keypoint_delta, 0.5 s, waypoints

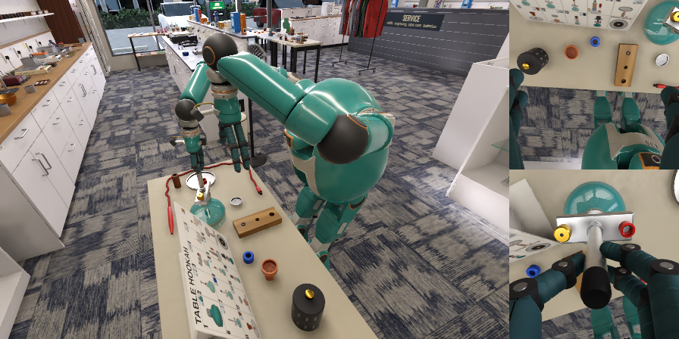R -240 532 770, -1 100 0, -4 0 100, 8, tips 0 -14 145, 12 13 146, -12 8 146. L -73 325 545, 0 100 0, -40 0 92, 126, tips 0 75 145, 12 -74 147, -12 -74 147. Base. Camera 818, -2 58 81, 100 4 0

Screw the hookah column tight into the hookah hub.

R501499498503499492493499508t500495500i500505500m500505501 L500500500 B500500500
